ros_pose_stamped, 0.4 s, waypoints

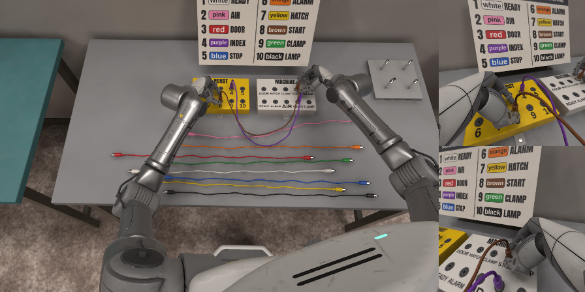R 781 -177 61, 0 59 -81, 100 0 0, 10, tips 15 32 134, 17 70 136, 7 47 78, -11 43 70. L 725 127 64, -2 -58 -82, -100 0 2, 10, tips 15 -32 135, 17 -70 136, 7 -47 78, -11 -43 70. Base. Camera 107 113 1040, 40 1 -92, 2 -100 0
right_pose: {position: {x: 0.7810, y: -0.1769, z: 0.0611}, orientation: {x: -0.672, y: -0.673, z: -0.218, w: 0.219}}
right_gripper: {position: 0.0103}
right_thumb: {thumb_x: 0.0154, thumb_y: 0.0317, thumb_z: 0.1344}
right_index: {index_x: 0.0167, index_y: 0.0696, index_z: 0.1357}
right_middle: {middle_x: 0.0066, middle_y: 0.0468, middle_z: 0.0782}
right_ring: {ring_x: -0.0108, ring_y: 0.0434, ring_z: 0.0701}
left_pose: {position: {x: 0.7250, y: 0.1274, z: 0.0636}, orientation: {x: 0.675, y: -0.673, z: 0.208, w: 0.220}}
left_gripper: {position: 0.0104}
left_thumb: {thumb_x: 0.0154, thumb_y: -0.0318, thumb_z: 0.1345}
left_index: {index_x: 0.0165, index_y: -0.0699, index_z: 0.1360}
left_middle: {middle_x: 0.0072, middle_y: -0.0469, middle_z: 0.0781}
left_ring: {ring_x: -0.0109, ring_y: -0.0434, ring_z: 0.0698}
base: {forward: 0.0000, left: 0.0000, turn_left: 0.000}

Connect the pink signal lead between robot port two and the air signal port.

right_pose: {position: {x: 0.7718, y: -0.2296, z: 0.1531}, orientation: {x: -0.678, y: -0.711, z: -0.137, w: 0.127}}
right_gripper: {position: 0.0101}
right_thumb: {thumb_x: 0.0152, thumb_y: 0.0323, thumb_z: 0.1344}
right_index: {index_x: 0.0163, index_y: 0.0692, index_z: 0.1353}
right_middle: {middle_x: 0.0064, middle_y: 0.0472, middle_z: 0.0796}
right_ring: {ring_x: -0.0108, ring_y: 0.0435, ring_z: 0.0714}
left_pose: {position: {x: 0.7200, y: 0.1598, z: 0.1436}, orientation: {x: 0.691, y: -0.696, z: 0.133, w: 0.140}}
left_gripper: {position: 0.0093}
left_thumb: {thumb_x: 0.0154, thumb_y: -0.0325, thumb_z: 0.1346}
left_index: {index_x: 0.0164, index_y: -0.0688, index_z: 0.1358}
left_middle: {middle_x: 0.0062, middle_y: -0.0470, middle_z: 0.0797}
left_ring: {ring_x: -0.0109, ring_y: -0.0436, ring_z: 0.0708}
